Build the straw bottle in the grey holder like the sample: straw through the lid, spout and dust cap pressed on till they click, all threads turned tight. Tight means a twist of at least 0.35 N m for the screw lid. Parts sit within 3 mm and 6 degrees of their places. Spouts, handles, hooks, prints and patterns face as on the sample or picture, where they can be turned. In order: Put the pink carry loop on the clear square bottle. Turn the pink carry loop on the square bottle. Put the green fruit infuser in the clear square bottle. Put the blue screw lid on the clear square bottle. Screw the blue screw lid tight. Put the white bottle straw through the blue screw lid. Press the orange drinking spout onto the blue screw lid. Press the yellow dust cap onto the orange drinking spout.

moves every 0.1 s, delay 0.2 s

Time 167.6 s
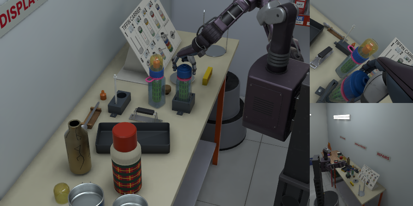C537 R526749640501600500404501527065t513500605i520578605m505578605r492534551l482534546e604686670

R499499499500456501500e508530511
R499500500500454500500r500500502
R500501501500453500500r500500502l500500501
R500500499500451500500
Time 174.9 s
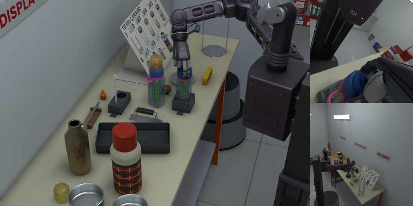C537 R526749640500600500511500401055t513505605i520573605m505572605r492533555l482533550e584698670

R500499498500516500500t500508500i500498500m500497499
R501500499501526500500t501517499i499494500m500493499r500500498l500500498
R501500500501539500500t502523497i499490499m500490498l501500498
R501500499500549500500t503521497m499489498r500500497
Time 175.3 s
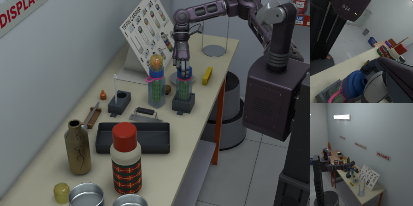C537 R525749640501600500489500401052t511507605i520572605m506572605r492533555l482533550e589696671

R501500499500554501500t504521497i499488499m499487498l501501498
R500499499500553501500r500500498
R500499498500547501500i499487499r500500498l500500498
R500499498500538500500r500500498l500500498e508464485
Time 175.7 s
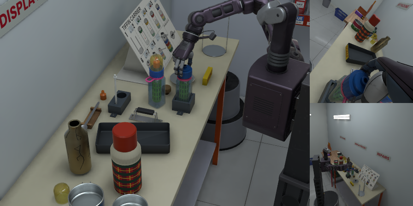C537 R526750640500600500426500433051t512508604i520572605m505571605r492533552l483534547e604691672

R500499498500533500500e501464483
R501499498500533500500t503522497i499488499m500489498r499500498l500500498e499474487
R501500498500534500500e498492496
R501500498500535500500e495506502
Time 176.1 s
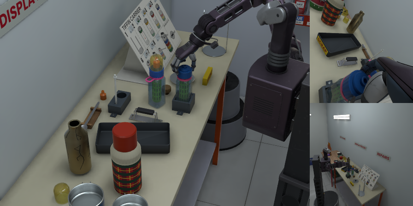C537 R526750640500600500402500478051t512507604i520571605m505571605r492533550l482534545e605678666

R500500499500539500500r500501499l500501499
R500500499500548500500
R499499498500553500500
R499499498500555500500e455484478
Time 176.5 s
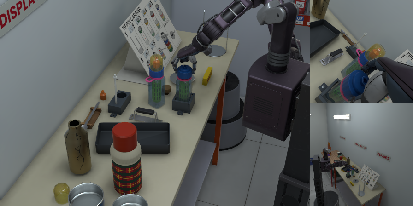C537 R526750640500600499406500535051t513507604i520571605m505571605r492534548l482534544e600678665

R500499498501546500500r500501499l500501499
R500499498501525500500
R500499499500509499500
R501499500500502499500
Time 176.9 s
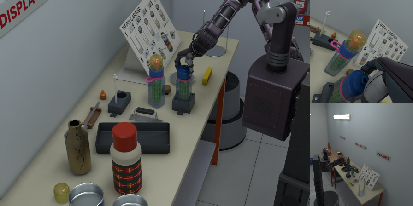C537 R525750639499600500442499581051t512507604i520571605m505571605r492535547l482535543e586673658

hold
Rr500501499
Rt502518498i499491500m500491499r500501500
R500499498500499500500t501507500i500496500m500497500
R500499498500497500500t500499500i500501500m500501500r500499500
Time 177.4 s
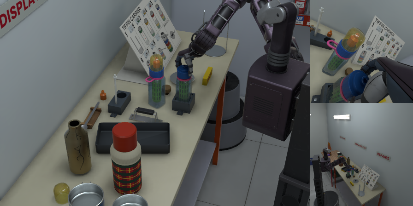C537 R526750640500600500443500582051t513507604i520571605m505571605r492536547l482535543e585673658

R500500498500492500500t500497500i500503500m500503500r500499500
R500500499500485500500t500495500i500505500m500505500
R500500499500471500500t500494500i500506500m500506500r500499503l500499501e527519521
R501500499500459500500t500496500i500503500l500498504e538534530
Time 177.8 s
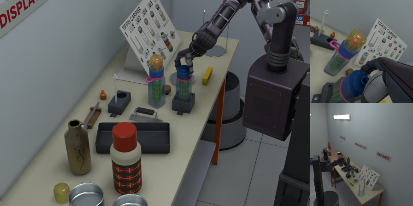C537 R526750639500600500434500575057t513504605i520575605m505574605r492535547l482535543e588674660

R501500500500452500500m500502500r500499506l500499503
R501499500500450500500l501499505e538532521
R499499498500451500500
R499500498500454501500t500501500r500500502
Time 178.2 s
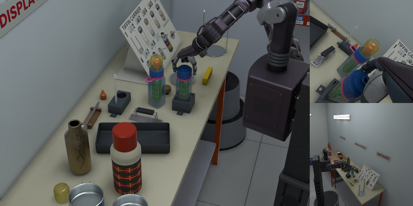C537 R526750640501600500402501521065t513500605i520578605m505578605r492533553l482534546e603687670

R499500499500455501500e509523508
R499499500500456501500r500500502l500500501e502533510
R500500500500454500500
R500500499500451500500
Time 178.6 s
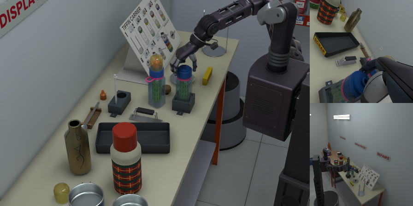C537 R526750640500600500409500458064t513501605i520578605m505578605r492533555l482533549e607697674

R500500498500449500500
R500500498500449500500e468509497
R500500498500451501500
R499499498500457501500e466496491
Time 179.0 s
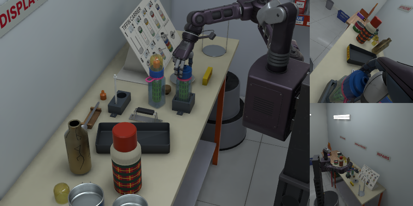C537 R526750640501600500459500409064t513501605i520578605m505578605r492533556l482533550e597704674

R500500498500461500500e468482487
R500499498501474500500e477475487
R500499499501488500500
hold
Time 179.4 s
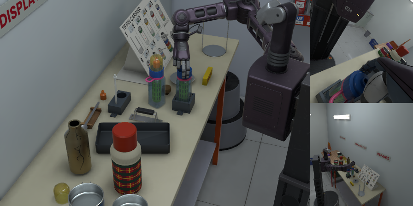C537 R525750639500600499511499401064t513501605i520578605m505578605r492533556l482533550e584699670

hold
hold
R500500498500502500500t500505500i500495500m500495500
hold
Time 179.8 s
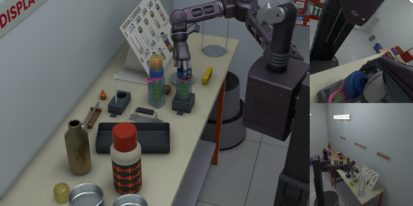C537 R526750640500600500514500401064t513501605i520578605m505578605r492533556l482533550e584698669

R501499498500502500500i500495500m500495500
R501499499501503500500t499504500i500495500m500495500
R500499499501505500500t500504500i500495500m500495500
R500500498500508500500t500501500i499500500m500499500
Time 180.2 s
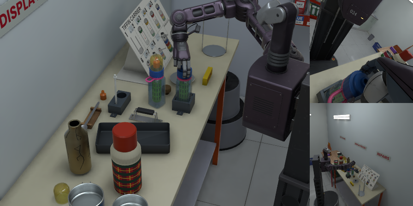C537 R526750640500600500511500401054t513505605i520572605m505573605r492533556l482533550e585698670

R500500498500516500500t501509500i499497500m500497499r500500499
R501500499500525500500t502518499i499493500m500493499r500500497l500500498e521494505
R501500500500538500500t502523497i499490499m500490498
R500500499500549500500t502521497i499490499m500489498
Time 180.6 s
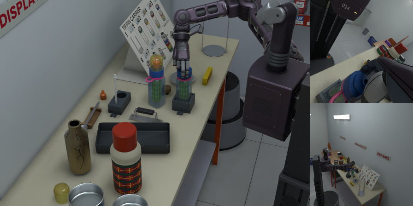C537 R526750640501600500489500401052t512507605i520571605m505572605r492533555l482533549e590697671

R500500499501554501500t502521497i499488499m500488498r500500498l501500498
R500499499500554501500r500500498
R500499498500548501500r500500498l500500498
R500499498500541500500r500500498l500500498
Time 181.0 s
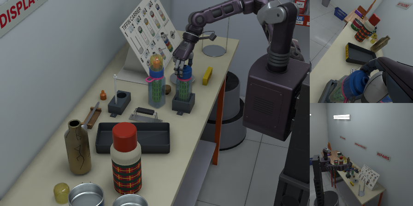C537 R526750640500600501425500434051t512508605i520571605m506572605r492533552l483533547e604691672

R500499499499536500500e500467484
R500500499499535499500t503521497m499488498r500500498l500501498e498480489
R500500498500534499500e496498498
R500499499501534500500e495511505
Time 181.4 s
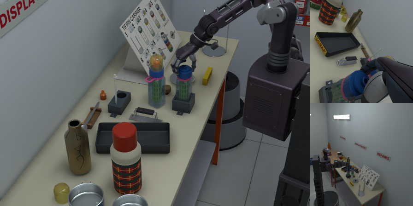C537 R526750639501600500402500482051t512508605i520571605m505572605r492533550l482534545e605679667

R499500500500540501500r499501499l500501499e488518508
R499500500500549500500e474511502
R499499499500554500500e460493489
R499500498500555500500e453475474
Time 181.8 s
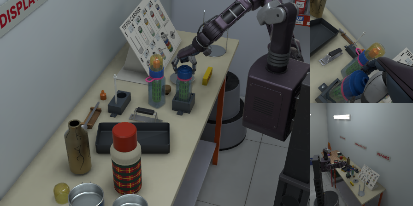C537 R526750640500600500408501539051t514508605i520571605m505572605r492534548l482535543e599683668

R500499498501542500500t501521497r500501499e463473472
R500499499501521500500
hold
R502499500t507522497r500501499
